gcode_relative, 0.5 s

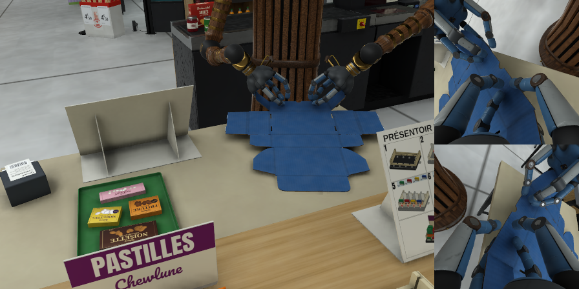R 490 27 74, -6 70 -71, 100 9 0, 40, tips 0 -30 179, 30 0 179, 1 30 179, -32 0 180. L 480 169 74, 7 -70 -71, -99 -10 1, 23, tips 0 22 176, 21 0 175, 0 -20 175, -36 1 178. Base. Camera 2055 139 735, -85 -22 -49, -23 97 -5

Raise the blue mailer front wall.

T1 G91 G1 X-2.9 Y18.7 Z-22.1 A0.0 B0.0 C0.0 S54.3
T1 M100 (thumb) 0.0 -8.1 0.8
T1 M100 (index) 8.3 0.0 -0.5
T1 M100 (middle) -0.2 8.4 -0.7
T1 M100 (ring) -7.2 -0.1 -1.7
T2 G91 G1 X-3.6 Y20.0 Z-22.8 A0.0 B0.0 C0.0 S29.4
T2 M100 (thumb) 0.0 0.8 -0.5
T2 M100 (index) 0.1 0.0 0.0
T2 M100 (middle) 0.0 -0.3 0.0
T2 M100 (ring) -1.2 -0.3 0.5
